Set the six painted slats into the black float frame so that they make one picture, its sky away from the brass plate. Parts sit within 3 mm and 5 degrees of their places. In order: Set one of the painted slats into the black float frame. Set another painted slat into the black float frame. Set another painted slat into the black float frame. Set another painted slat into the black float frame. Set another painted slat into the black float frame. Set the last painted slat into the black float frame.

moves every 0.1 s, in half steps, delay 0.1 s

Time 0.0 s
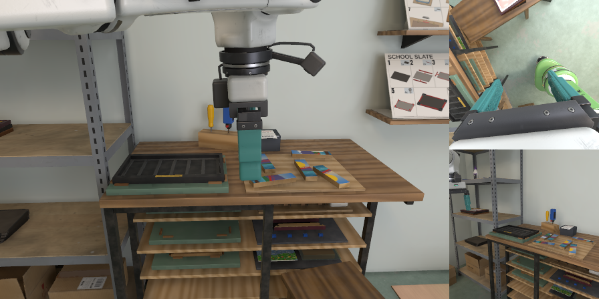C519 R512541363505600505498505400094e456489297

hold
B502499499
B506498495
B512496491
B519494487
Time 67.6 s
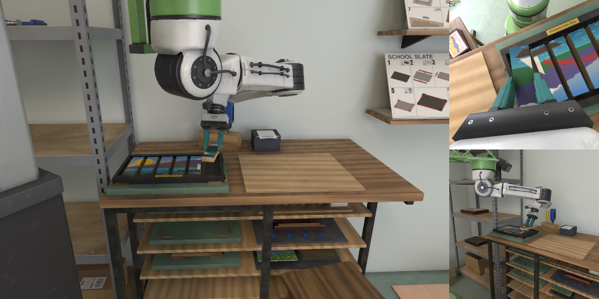C519 R489594521496587450400500507041e546526491

R491530495500474500500
R497534497500488500500
R498528499
R500520500
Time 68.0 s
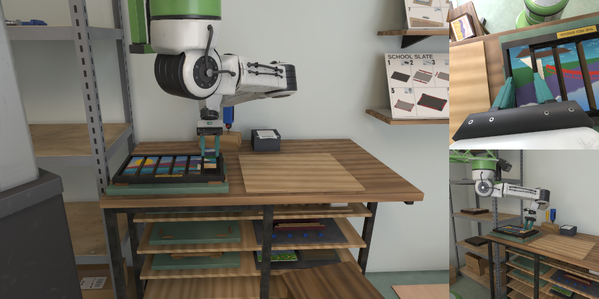C519 R488600521502587450400500495041e543528493

R500512500
R500506500
hold
hold
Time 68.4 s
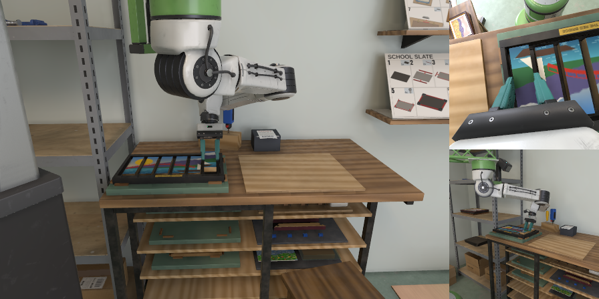C519 R488602521502587450400500495041e543529493

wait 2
R500508500
R502516501
R502518501
R500516500
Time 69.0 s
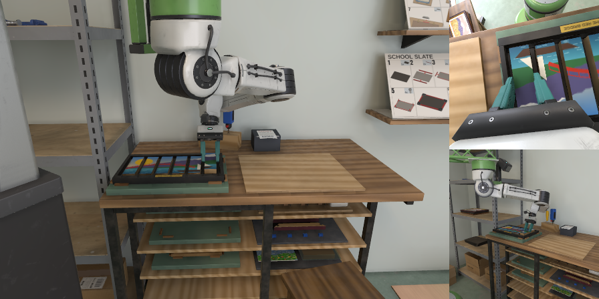C519 R488605521502587450400500495041e542531493

R498512499
R500508500
hold
R500500500
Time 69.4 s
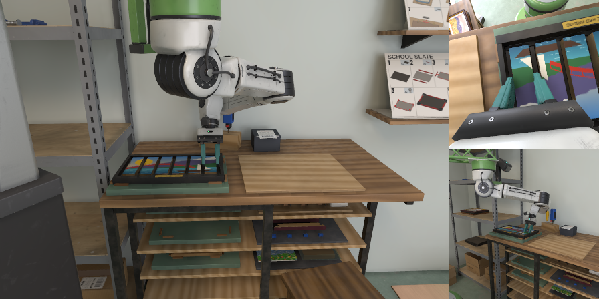C519 R488607521502587450400500495041e542532493

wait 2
R500498500500500500514
R500498500500500500504
R500490500
R500476500
R501456498
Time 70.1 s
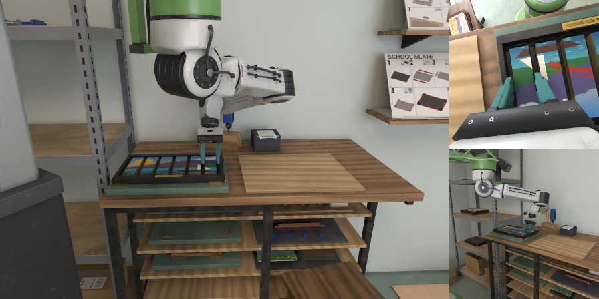C519 R488606521502587450400500495049e542532493

R501438496
R499424489500500497540
R500416479498500499540
R497412469500500500540
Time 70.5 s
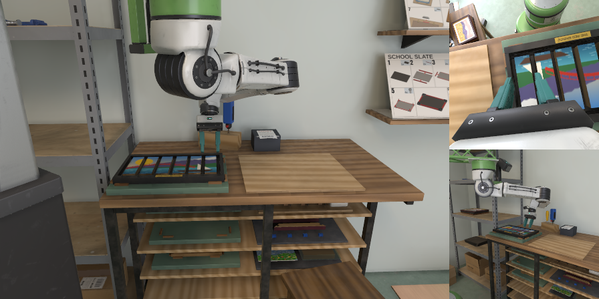C519 R488590519503587450400500495045e545522492

R498416462500500500540
R498426462500500500540e521450484
R500438466497500500540
R499454473497500500532e508448491
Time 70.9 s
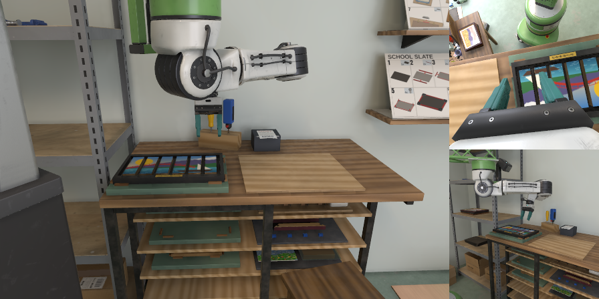C519 R488574511503587451400500495071e550512488

R499470483
R499482489500500500500
hold
hold
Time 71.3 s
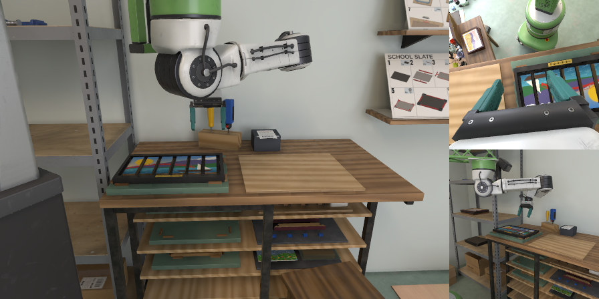C519 R488570508503587450400500495094e551507487

hold
hold
hold
hold
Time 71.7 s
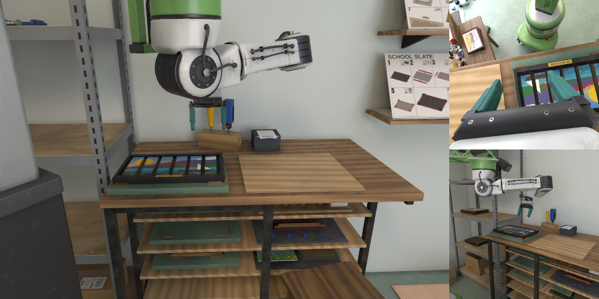C519 R488570508503587450400500495094e551507487

hold
hold
hold
hold
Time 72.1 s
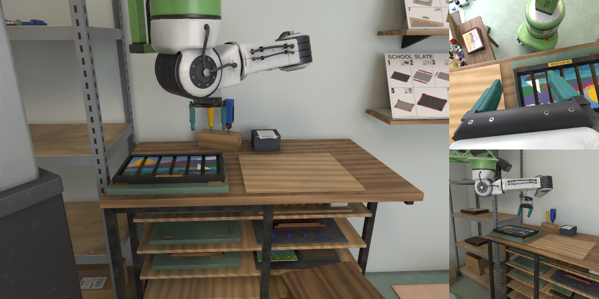C519 R488570508503587450400500495094e551507487

done
